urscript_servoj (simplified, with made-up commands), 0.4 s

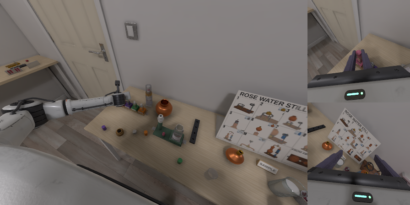R joints -26 34 76 132 -101 87 -43, 335 -514 1056, 83 1 -55, 28 -87 41, 128. L joints 49 55 -73 94 9 -72 -84, 597 448 834, 63 51 -59, 63 -78 0, 21. Torso joints 371. Base. Head 20 46. Camera 146 27 1341, 66 23 -72, 33 -94 0
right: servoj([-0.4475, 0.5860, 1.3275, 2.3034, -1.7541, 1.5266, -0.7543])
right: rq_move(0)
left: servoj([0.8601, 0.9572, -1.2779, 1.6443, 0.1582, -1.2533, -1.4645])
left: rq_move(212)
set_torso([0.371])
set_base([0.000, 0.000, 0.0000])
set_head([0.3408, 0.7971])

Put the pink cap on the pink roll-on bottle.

right: servoj([-0.4473, 0.5871, 1.3271, 2.3037, -1.7545, 1.5266, -0.7535])
left: servoj([0.8599, 0.9546, -1.2787, 1.6411, 0.1576, -1.2542, -1.4646])
left: rq_move(183)
set_base([0.000, 0.000, -0.0003])
